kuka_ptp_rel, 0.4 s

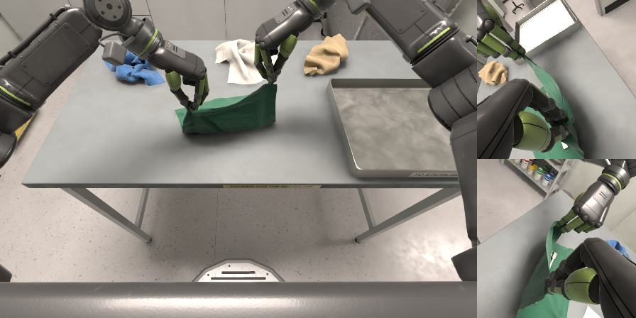R joints 82 25 -64 68 109 -90 -53, 517 -74 987, -10 1 -100, -16 99 3, 0, tips 14 43 125, 22 48 125, 6 49 126, -10 43 56, -22 42 51. L joints 70 38 -58 92 99 -81 -31, 474 103 945, -10 -1 -99, -13 99 0, 0, tips 17 -39 125, 25 -50 126, 8 -50 126, -10 -43 56, -22 -42 51. Torso joints 371. Base. Head 0 58. Camera 93 0 1325, 53 0 -85, 0 -100 0

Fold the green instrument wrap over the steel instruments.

R: PTP_REL {A1 0.18, A2 -0.13, A3 0.06, A4 -0.40, A5 0.03, A6 -0.22, A7 -0.14}
L: PTP_REL {A1 0.07, A2 -0.06, A3 0.01, A4 -0.18, A5 0.03, A6 -0.06, A7 -0.08}
